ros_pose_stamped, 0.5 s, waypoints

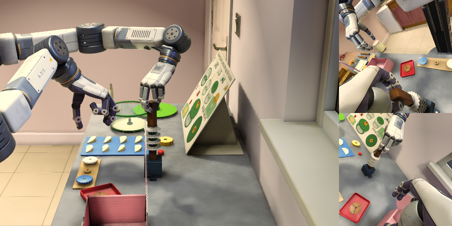R 449 -125 267, 0 0 -100, 90 43 0, 58, tips 15 10 124, 24 83 126, 7 83 125, -10 40 66, -21 39 59. L 599 101 228, 0 -1 -100, 63 77 -1, 18, tips 15 -30 124, 24 -62 125, 6 -63 125, -10 -43 56, -22 -41 51. Base. Camera 622 -1368 736, 2 94 -34, 100 -2 0
right_pose: {position: {x: 0.4487, y: -0.1254, z: 0.2666}, orientation: {x: 0.535, y: 0.845, z: -0.001, w: 0.002}}
right_gripper: {position: 0.0580}
right_thumb: {thumb_x: 0.0150, thumb_y: 0.0105, thumb_z: 0.1245}
right_index: {index_x: 0.0239, index_y: 0.0834, index_z: 0.1255}
right_middle: {middle_x: 0.0065, middle_y: 0.0835, middle_z: 0.1253}
right_ring: {ring_x: -0.0101, ring_y: 0.0400, ring_z: 0.0661}
right_little: {little_x: -0.0212, little_y: 0.0391, little_z: 0.0593}
left_pose: {position: {x: 0.5993, y: 0.1010, z: 0.2282}, orientation: {x: 0.337, y: 0.942, z: -0.005, w: 0.004}}
left_gripper: {position: 0.0178}
left_thumb: {thumb_x: 0.0155, thumb_y: -0.0299, thumb_z: 0.1242}
left_index: {index_x: 0.0241, index_y: -0.0623, index_z: 0.1252}
left_middle: {middle_x: 0.0056, middle_y: -0.0631, middle_z: 0.1252}
left_ring: {ring_x: -0.0099, ring_y: -0.0431, ring_z: 0.0556}
left_little: {little_x: -0.0217, little_y: -0.0414, little_z: 0.0511}
base: {forward: 0.0000, left: 0.0000, turn_left: 0.000}

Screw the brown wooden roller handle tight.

right_pose: {position: {x: 0.4486, y: -0.1255, z: 0.2667}, orientation: {x: 0.535, y: 0.845, z: 0.000, w: 0.001}}
right_thumb: {thumb_x: 0.0152, thumb_y: 0.0105, thumb_z: 0.1245}
right_index: {index_x: 0.0239, index_y: 0.0837, index_z: 0.1255}
right_middle: {middle_x: 0.0065, middle_y: 0.0836, middle_z: 0.1254}
right_ring: {ring_x: -0.0102, ring_y: 0.0399, ring_z: 0.0661}
right_little: {little_x: -0.0217, little_y: 0.0391, little_z: 0.0593}
left_pose: {position: {x: 0.5985, y: 0.1007, z: 0.2290}, orientation: {x: 0.504, y: 0.864, z: 0.000, w: -0.001}}
left_gripper: {position: 0.0193}
left_thumb: {thumb_x: 0.0154, thumb_y: -0.0276, thumb_z: 0.1243}
left_index: {index_x: 0.0243, index_y: -0.0644, index_z: 0.1252}
left_middle: {middle_x: 0.0057, middle_y: -0.0653, middle_z: 0.1253}
left_ring: {ring_x: -0.0100, ring_y: -0.0435, ring_z: 0.0554}
left_little: {little_x: -0.0211, little_y: -0.0410, little_z: 0.0520}
